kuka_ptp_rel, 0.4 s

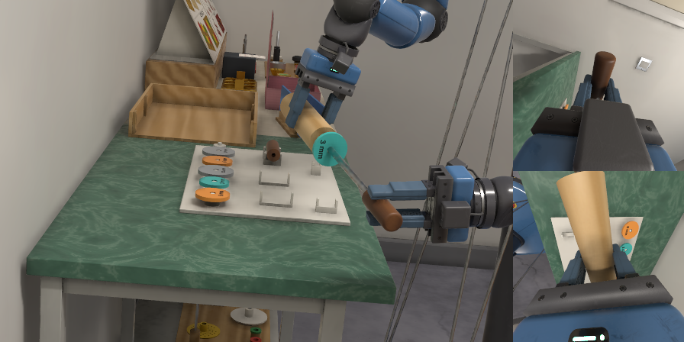R joints -29 -2 105 -14 -96 133, 431 -86 168, 22 -16 -96, 93 -27 26, 49. L joints 28 -1 62 105 -56 -26, 537 254 141, 90 -43 -8, 12 5 99, 27. Torso joints 845. Base. Camera 1241 1092 476, -50 -82 -27, -86 50 9

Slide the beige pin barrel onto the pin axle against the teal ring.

R: PTP_REL {A1 -1.59, A2 1.54, A3 -1.91, A4 -0.19, A5 -0.02, A6 1.61}
R: GRIP(38.8)
L: GRIP(0.0)
